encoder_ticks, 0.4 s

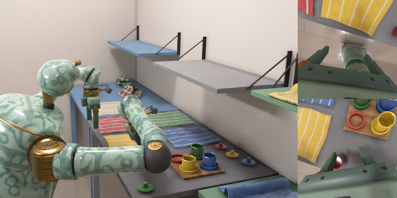R joints 116 31 -74 121 -139 111 27, 552 -56 873, 41 21 -89, 42 -91 -2, 69. L joints 147 57 -90 135 163 -119 120, 399 210 913, 0 0 -100, 0 -100 0, 110. Torso joints 91. Base. Camera 66 -1205 1408, 38 89 -26, 92 -39 1
3370,2401,1202,3420,461,3307,2361,69,3725,2691,1020,3579,3907,695,3415,110,91,0,0,2048

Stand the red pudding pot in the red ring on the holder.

3381,2323,1190,3466,433,3347,2459,69,3725,2691,1020,3579,3907,695,3415,110,91,0,0,2048
